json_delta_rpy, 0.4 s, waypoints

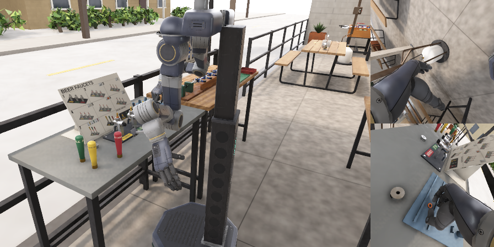R 401 -430 24, 0 -2 -100, 20 98 -2, 11, tips 17 29 106, 17 65 108, 7 44 74, -10 40 66, -21 39 59. L -29 462 139, -58 -43 -69, 5 -87 49, 96, tips 15 12 123, 21 -106 124, 4 -106 125, -13 -107 122, -28 -104 102. Base. Camera -269 1202 682, 26 -87 -42, -96 -30 3

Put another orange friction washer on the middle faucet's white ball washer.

{"right": {"position": {"x": 4.0, "y": 8.0, "z": -19.4}, "rotation": {"roll": 0.0, "pitch": 0.1, "yaw": -0.5}, "thumb": {"thumb_x": -0.1, "thumb_y": -0.1, "thumb_z": 0.0}, "index": {"index_x": -0.1, "index_y": 0.0, "index_z": 0.0}, "middle": {"middle_x": 0.0, "middle_y": 0.1, "middle_z": 0.2}, "ring": {"ring_x": -0.1, "ring_y": -0.2, "ring_z": -0.7}, "little": {"little_x": -0.2, "little_y": 0.5, "little_z": -0.5}}, "left": {"position": {"x": 0.1, "y": -0.1, "z": 0.0}}, "base": {"forward": -0.1, "left": -0.1, "turn_left": 0.0}}
